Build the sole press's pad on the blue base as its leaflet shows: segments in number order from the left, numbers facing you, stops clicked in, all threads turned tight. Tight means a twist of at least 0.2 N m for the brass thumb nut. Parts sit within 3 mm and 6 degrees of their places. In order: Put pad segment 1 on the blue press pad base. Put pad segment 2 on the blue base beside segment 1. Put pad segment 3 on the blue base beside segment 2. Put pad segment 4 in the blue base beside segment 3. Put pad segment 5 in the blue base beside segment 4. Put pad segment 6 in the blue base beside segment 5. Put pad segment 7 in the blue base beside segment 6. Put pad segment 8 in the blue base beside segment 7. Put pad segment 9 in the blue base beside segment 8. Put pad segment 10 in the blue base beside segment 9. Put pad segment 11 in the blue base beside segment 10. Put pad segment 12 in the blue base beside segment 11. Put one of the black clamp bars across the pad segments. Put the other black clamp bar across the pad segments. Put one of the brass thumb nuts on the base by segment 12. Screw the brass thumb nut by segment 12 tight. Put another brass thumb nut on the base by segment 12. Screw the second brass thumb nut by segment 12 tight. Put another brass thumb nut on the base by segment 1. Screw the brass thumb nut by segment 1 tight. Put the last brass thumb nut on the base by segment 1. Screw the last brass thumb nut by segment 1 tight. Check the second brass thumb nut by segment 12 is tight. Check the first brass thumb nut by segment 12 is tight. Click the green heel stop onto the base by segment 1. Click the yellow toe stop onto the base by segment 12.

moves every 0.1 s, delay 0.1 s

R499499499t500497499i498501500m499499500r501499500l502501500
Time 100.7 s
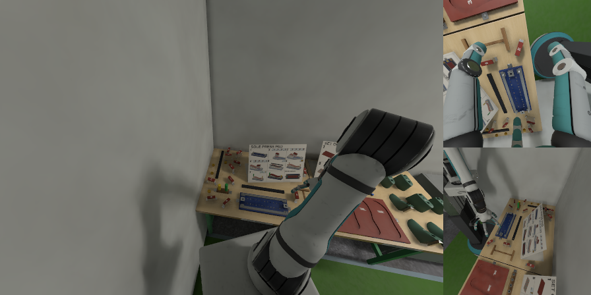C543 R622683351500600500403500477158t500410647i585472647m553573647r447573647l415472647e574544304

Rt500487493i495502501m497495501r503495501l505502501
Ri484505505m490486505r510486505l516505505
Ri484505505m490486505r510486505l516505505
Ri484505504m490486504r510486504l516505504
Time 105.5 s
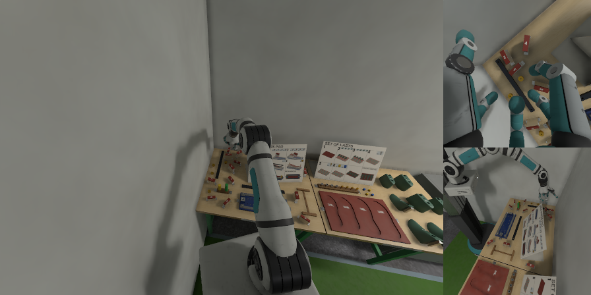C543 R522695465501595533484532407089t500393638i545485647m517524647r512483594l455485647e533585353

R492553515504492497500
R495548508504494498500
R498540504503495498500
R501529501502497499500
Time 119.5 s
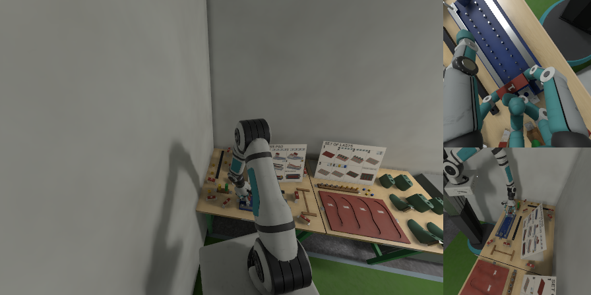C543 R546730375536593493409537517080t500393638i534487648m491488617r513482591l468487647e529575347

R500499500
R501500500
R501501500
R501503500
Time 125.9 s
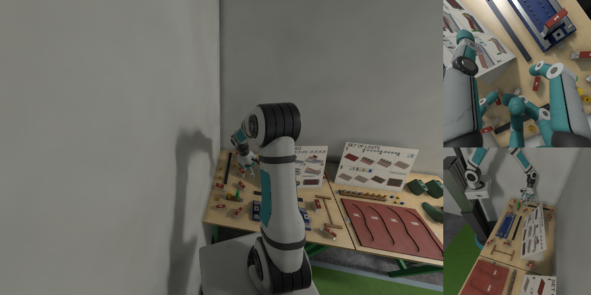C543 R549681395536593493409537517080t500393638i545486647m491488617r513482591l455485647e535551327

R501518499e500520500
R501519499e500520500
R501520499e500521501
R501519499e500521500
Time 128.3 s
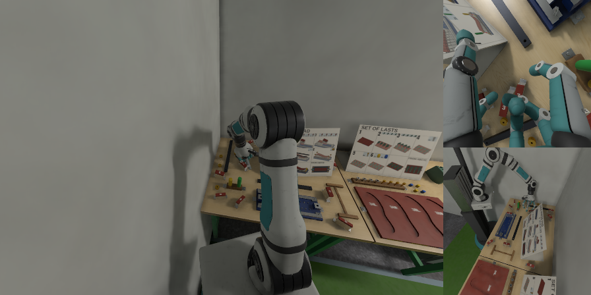C543 R542669403534594497408534520080t500393638i545486647m491488617r513482591l455485647e534549324

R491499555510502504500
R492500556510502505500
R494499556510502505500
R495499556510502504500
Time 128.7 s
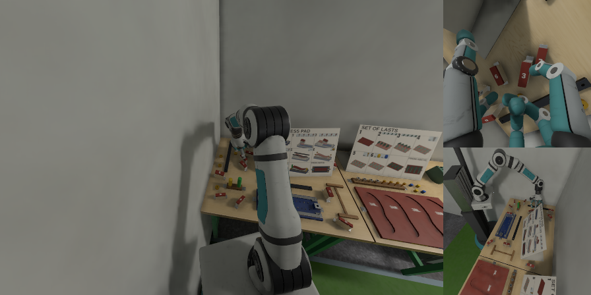C543 R537670426529595508407526526080t500393638i545486647m491488617r513482591l455485647e533558334

R495499556510501504500
R495499555509501504500
R495499548508501503500
R496500539506501502500
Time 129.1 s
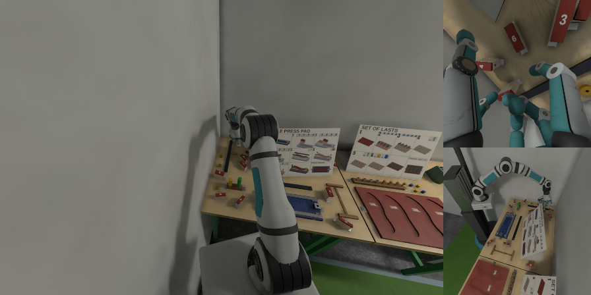C543 R534669451524595520407517531080t500393638i545486647m491488617r513482591l455485647e532571345

R498499528504501502500
R499499517
R500498508
hold
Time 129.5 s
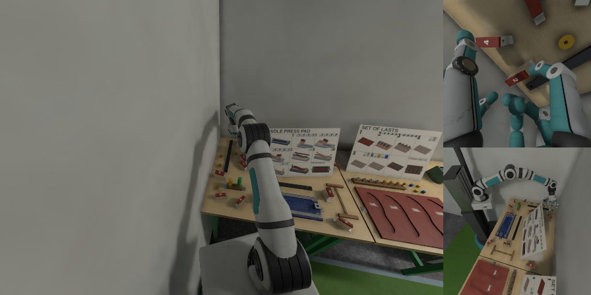C543 R532670465522594524407513534080t500393638i545486647m491488617r513482591l455485647e532583352

hold
R501499499501500500500
hold
hold
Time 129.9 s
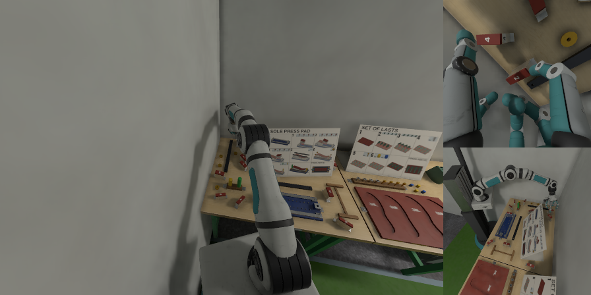C543 R532669465522594525407513534080t500393638i545486647m491488617r513482591l455485647e532583352

R501511500500499500500
R502521501
R502523501
R502517500
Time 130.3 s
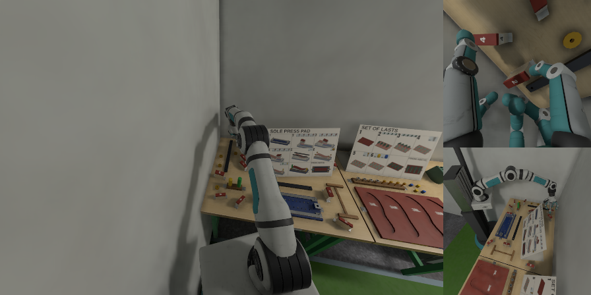C543 R533674466522594525406513533080t500393638i545486647m491488617r513482591l455485647e532585353

R501509499
hold
hold
hold
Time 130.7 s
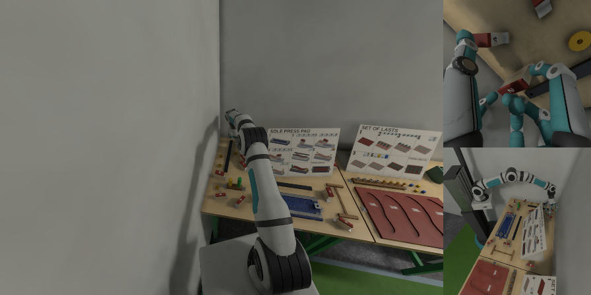C543 R533679466522594526406513533080t500393638i545486647m491488617r513482591l455485647e532588354

Ri490503500l510503500
hold
Ri490503500l510503500
Ri492503500l508503500
Ri490503499l507503500
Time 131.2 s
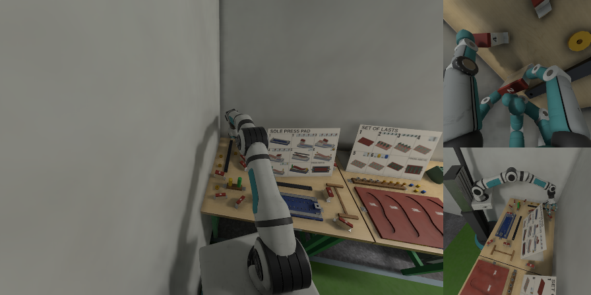C543 R533679466522594526406513533080t500393638i537488647m491488617r513482591l464488647e532588354

Ri489503498l511504498
Ri487503497l513504497
Ri485503495l516503495
Ri484502495l516501495
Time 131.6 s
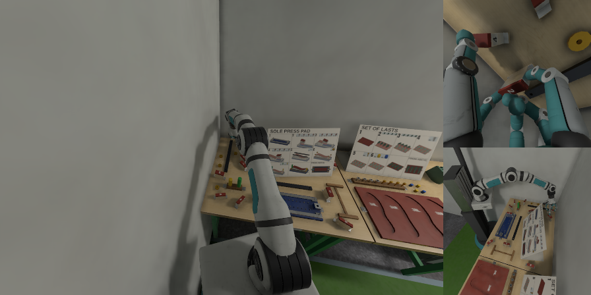C543 R533679466522594525406513533080t500393638i536490648m491488617r513482591l465491648e532588354

Ri484501495l517499495
hold
hold
hold
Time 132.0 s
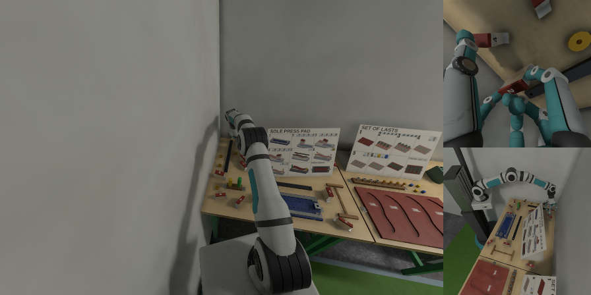C543 R533679466522594525406513533080t500393638i535489648m491488617r513482591l465490648e532588354

R501491494502504502500
R501481487503510503500
R502472476505519505500
R502468467506526507500
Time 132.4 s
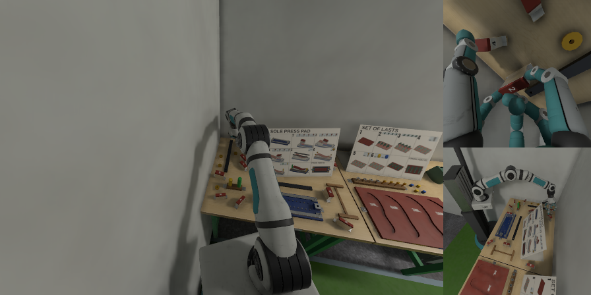C543 R533676463521594526409510540080t500393638i535489648m491488617r513482591l467489648e532582351

R504468461506531509500
R507472458505533510500
R512479457503533511500
R517485456501533512500
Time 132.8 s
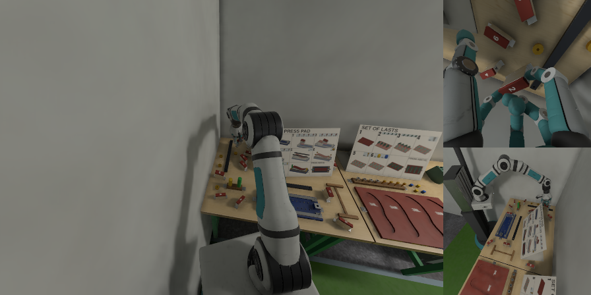C543 R534663448521594525435494575080t500393638i535489648m491488617r513482591l467488648e534563339

R522490455499533511500
R524494455497532511500
R525497456496531511500
R527499456495530510500
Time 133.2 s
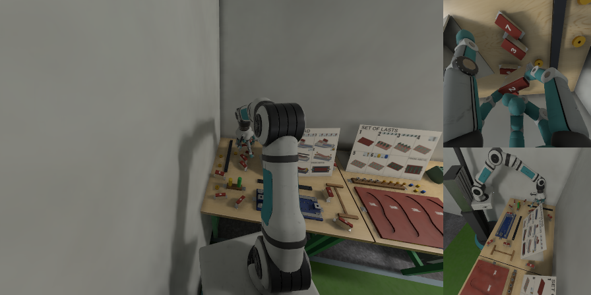C543 R543659428515597517480486597080t500393638i535489648m491488617r513482591l467488648e539551327

R528500457494530509500
R528501457493529508500
R528502458492529507500
R528504458492529507500
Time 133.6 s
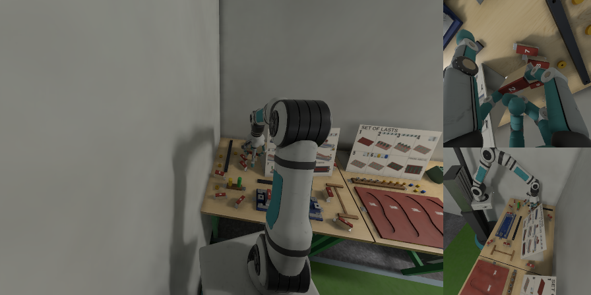C543 R554660409506600505527494596080t500393638i535489648m491488617r513482591l467488648e545545319

R528504457491529506500
R528504457490528504500
R527505457490528503500
R526505457489529503500
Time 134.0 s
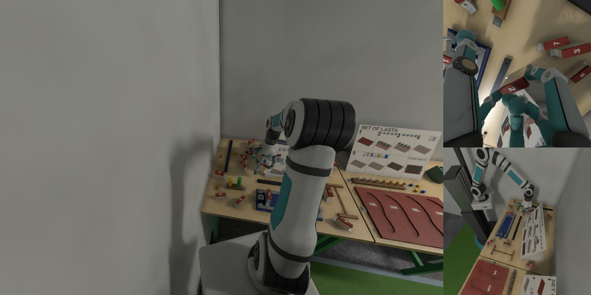C543 R566662390496600491566509575080t500393638i535489648m491488617r513482591l467488648e551542313

R524505456489530501500
R522505457488529500500
R517505459489528499500
R512505462490526498500
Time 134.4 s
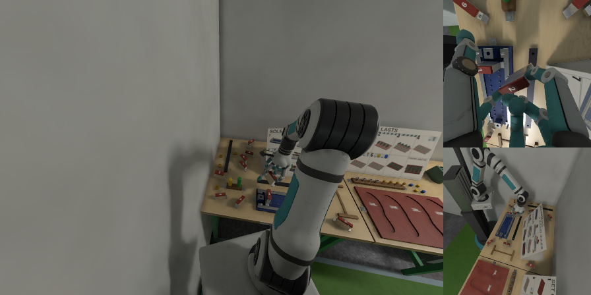C543 R576665371486597479591521536080t500393638i535489648m491488617r513482591l467488648e556541309

R504504467492522497500
R497505472493519496500
R491506476495518495500
R488508478496517495500
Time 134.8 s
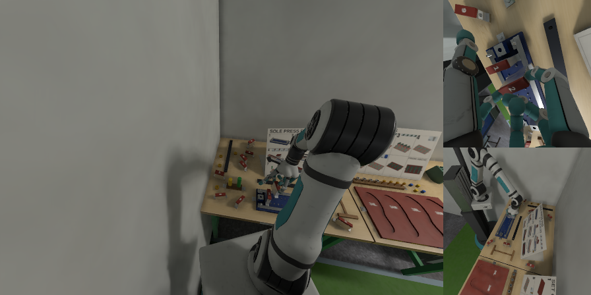C543 R578667356482595473598519499080t500393638i535489648m491488617r513482591l467488648e557539305

R490509484497512497500
R494509490499507498500
R498505496
R499501498
